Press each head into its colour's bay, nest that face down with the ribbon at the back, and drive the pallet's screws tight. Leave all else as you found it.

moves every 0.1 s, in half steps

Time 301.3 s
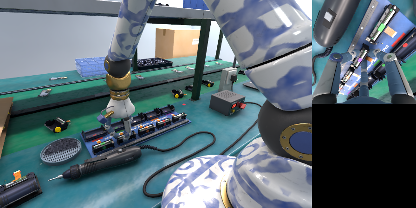C526 R472590368500600500442500581023t500480647i516510647m483510647e509464332

Rt500507496i492495495m508495495
Rt500507497i493495496m507495496
Rt500507497i495495497m505496498
Ri495495498m505496498
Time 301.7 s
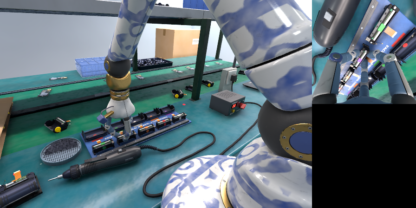C526 R472590368500600500442500581018t500480646i513509645m487509645e509464332

R500494500
R500464500
R504436506
R518432527
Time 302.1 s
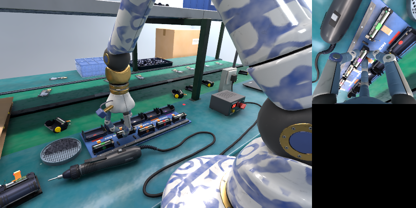C526 R472583368500600500442500581017t500480646i512509645m488509645e512461329

R532446554498500500500m502495498
R545470577496500502500
R552490591
R557500598498500504500m503496498
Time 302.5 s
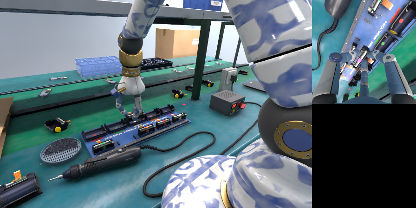C526 R480576383498600498442500581017t500480646i511509645m488509645e518460334

R557502598498500504500
R557500594498500504500
R557500594498500502500
R557500596498500502500
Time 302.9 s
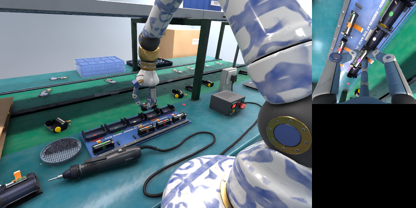C526 R492576403495600496442500581017t500480646i511509645m488509645e524466346

R555500594498500504500
R555500592498500504500
R552502591498500502500
R541518573500500502500
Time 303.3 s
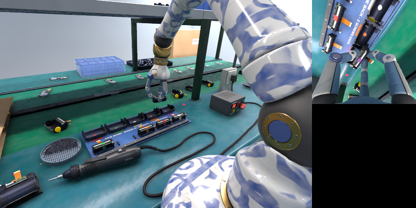C526 R503576423493600494442501581017t500480646i511509645m488509645e529475358

R529536548500500502500
R514538523
R505530508
R500516500
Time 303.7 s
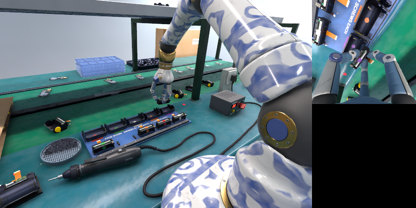C526 R506584430492599493442501581017t500480646i511509645m488509645e530482364

hold
hold
hold
hold
R494504498494500498500
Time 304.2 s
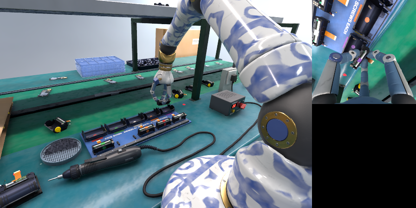C526 R506584429492599494442500581017t500480646i511509645m488509645e530482364

R490508499486498495500
R490512501
R496510502
R502504502
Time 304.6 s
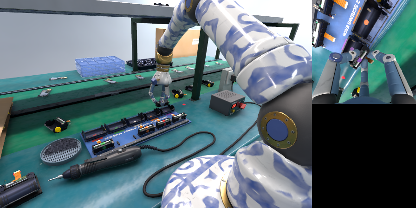C526 R505586429494599487441507580017t500480646i511509645m488509645e529487367

hold
R502502500502500498500
R500502500504500496500
R500502500505500492500
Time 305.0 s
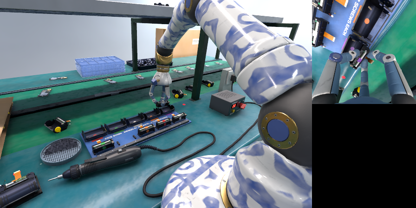C526 R505587429495599488441507581017t500480646i511509645m488509645e528487367

R498502500505500492500
R496504498505500492500
R498506498505500492500
R498508498
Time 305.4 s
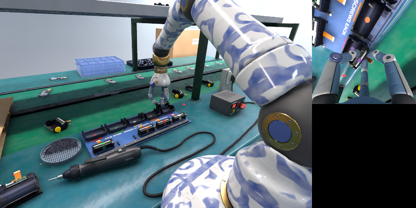C526 R505588429501600492442507581017t500480646i511509645m488509645e525487365

R498510500
R500508500
R500504498
R500502498
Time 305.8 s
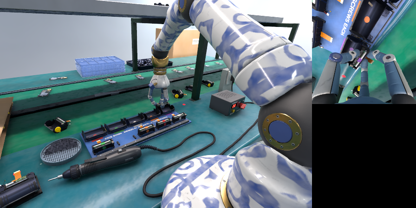C526 R505589429502600493442507581017t500480646i511509645m488509645e524487365

hold
Rm504497498
hold
hold
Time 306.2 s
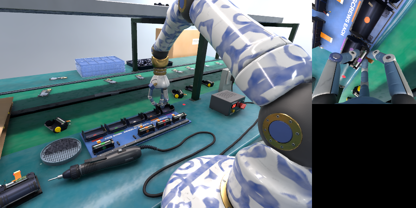C526 R505590429502600493442507581017t500480646i511509645m489509644e524487365

hold
Rt500503499i498498499m501498499
Rt500499500i499500500m499500500
Ri501500500
Rt500499500i502501500m498501500
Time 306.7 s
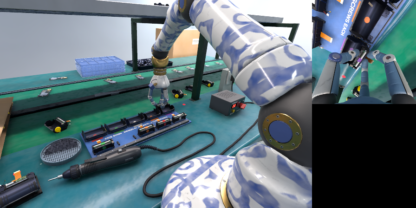C526 R505590429502600493442507581019t500479647i511510645m488510645e524487365

Rt500498500i503501500m498501500
Rt500497500i503501500m497502500
Rt500494500i508503501m493503501
Rt500496500i508503501m492503502
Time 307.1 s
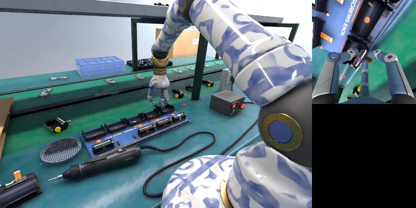C526 R505590429502600493442507581024t500476647i514511645m486511645e524487365

Ri507502501m493502502
Ri505501501m495501501
R506488498502500500500
R514468493504500502500m498500500
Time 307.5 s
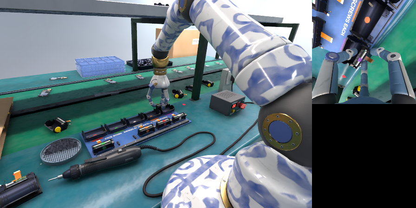C526 R505590429502600493442507581036t500473647i522513647m478513646e524486365

R521466488508500503500
R529488486510500503500
R525510488508500501500
R513518491
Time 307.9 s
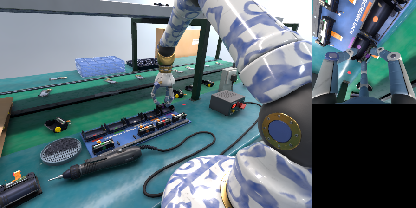C526 R510586427500600500441500581038t500473647i523513647m477513646e528479361

R504518496
R504522496
R504524496
R504528496m500499501
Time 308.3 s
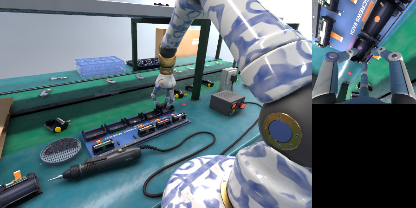C526 R511587427499600501441498581039t500473647i523515646m477514646e528478361

hold
R504528494
Ri500498502
Rm500498502
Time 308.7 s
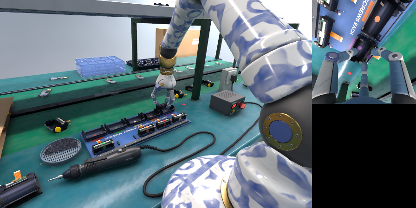C526 R511587426499600502441497581039t500473647i523515645m477514646e528478361

hold
hold
R502504496i500497503
R504484494m499498503
R516474471m499497502
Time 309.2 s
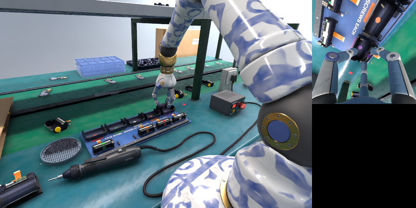C526 R511585425500600501441499581038t500473647i524513648m476513648e528477360

R528474446i500499500m500500499
R535486433i500501499
R537500433
R534506441i500501499
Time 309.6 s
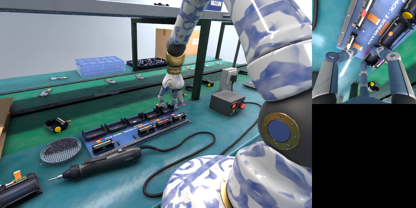C526 R519583412500600501441500581038t500473647i523513647m476513647e532467352

R529506450i500501499
R518504467
R512504477
hold
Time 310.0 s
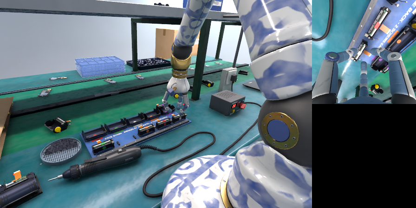C526 R522584406500600500441500581038t500473647i523513647m476513647e534464348

hold
hold
hold
hold
R500516498500500502500t500502499i498499499m502500499e492508507
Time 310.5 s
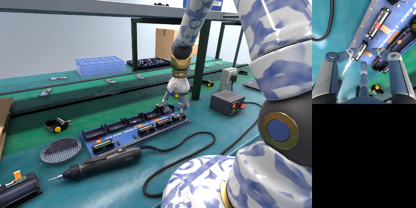C526 R523584405500600500441500581038t500473647i523514647m476513647e534464348

R502532498t500505498i494496498m506497498
R502532500t500501500i499499500m501500500
R500522500500498500500t500503499i496498499m504498499
R500510500t500499501i501501501m499501501
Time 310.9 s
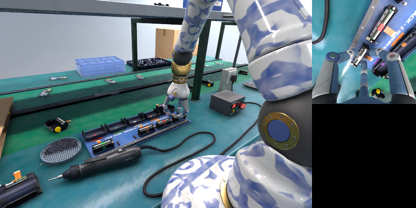C526 R523589405500600500441500581032t500476646i520512646m479512646e533466351

R500504500t500501500i498499500m502499500
Rt500499501i502501501m499501501
hold
Rt500501501i499499501m501499501
R500500500t500505500i496498500m503498500
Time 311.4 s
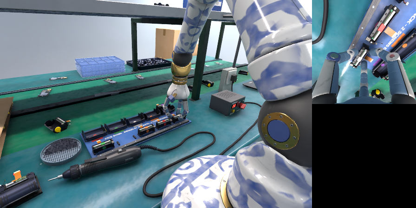C526 R523590405500600500441500581031t500476647i520512647m480512647e533466351

R500502500m504497500
Rt500506500i495497500m505497500
Rt500501500
Rt500503499i497498499m503498499
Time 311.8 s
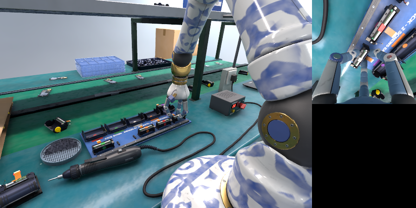C526 R523590405500600500441500581023t500479647i516510647m484510647e533467351

Rt500506497i494496496m506496496
Rt500507497i493495496m506495496
Rt500509496i493494496m507495496
Ri495494498m505495498
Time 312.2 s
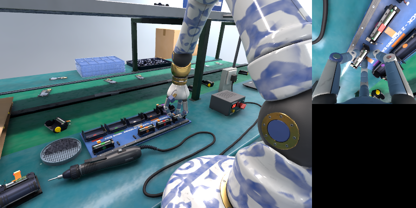C526 R523590405500600500441500581019t500480646i513509645m487509645e533467351

R500494500t500508497i496495498m504495498
R500470500i495495497m505495497
R496442500
R474434500500500502500
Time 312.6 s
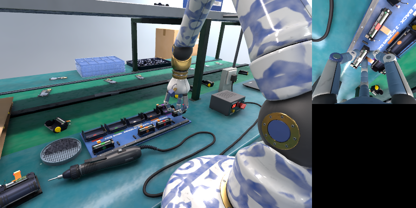C526 R522582405499600500441499581018t500480647i512509645m488509645e533464348

R448444500498500502500
R422468499496500504500
R408490500496500504500
R400500501496500504500
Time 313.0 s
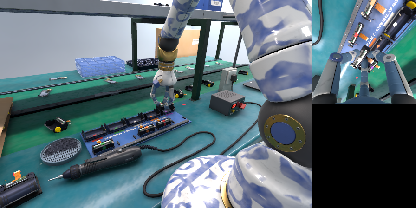C526 R505577405497600498441500581017t500480647i512509645m488509645e529463345

R398500501496500504500
R398500499496500506500
R400500499496500506500
R400500499498500506500
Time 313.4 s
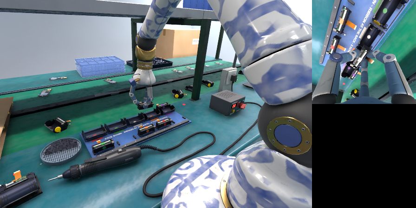C526 R486577405494600495441501581017t500480647i512509645m488509645e521468348

R410502500498500506500
R432518501498500504500
R456534499i497495498m503495498
R480536499500500502500
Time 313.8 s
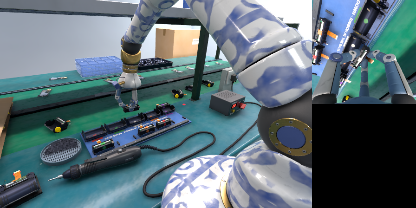C526 R471582404492599494441501581017t500480647i512509645m488509645e514475350

R494526500
R502514500
hold
hold
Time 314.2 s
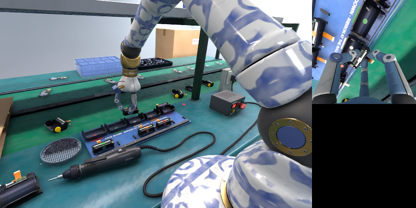C526 R471584404491599494441500581017t500480647i512509645m488509645e513476351

hold
hold
R502502502492500497500
R502508502487500493500
R502512502489500493500
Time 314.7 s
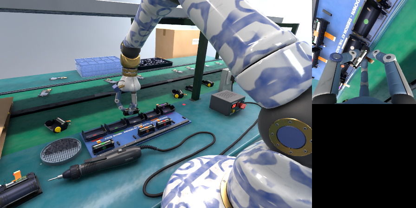C526 R471585404494599489441505581017t500480647i512509645m488509645e512479353

R502508500i498494498
R502504502
Ri495495498m504496498
R500502502502500498500
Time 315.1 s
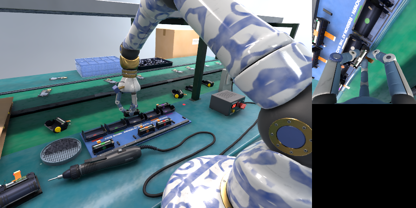C526 R472586405495599487441508580017t500480647i512509645m488509645e511481354

R500500500504500496500
R500502498505500492500
R498504498507500491500
R498506500507500491500
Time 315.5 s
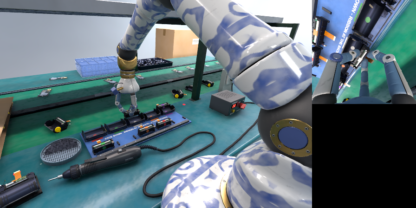C526 R471587405500600491441507581017t500480647i511509645m488509645e509481352

R498506500505500492500
R500508498
R500510498
R500508500
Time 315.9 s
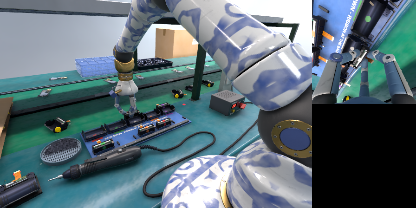C526 R471589404504600493442508581017t500480647i511509645m488509645e507482351

hold
hold
hold
R500500500
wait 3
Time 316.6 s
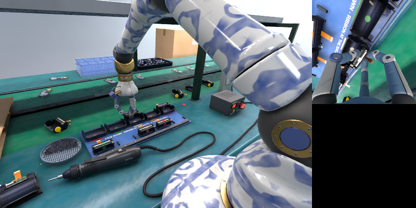C526 R471589405504600493442508581017t500480647i511509645m489509645e506482352

Rt500504499i498498499m502498499
Rt500501500i499500500m501500500
Rt500499500i501500500m499500500
Rt500498500i502501500m498501500
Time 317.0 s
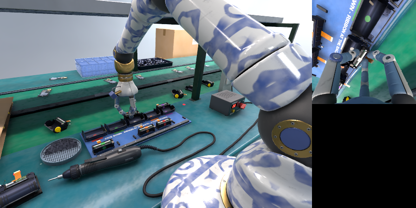C526 R471589405504600493442508581019t500479647i511510646m488510645e507482352

Ri503501500m497501500
Rt500498499i503501500m497501500
Rt500494500i509503501m492503501
Rt500495499i509503500m492503501
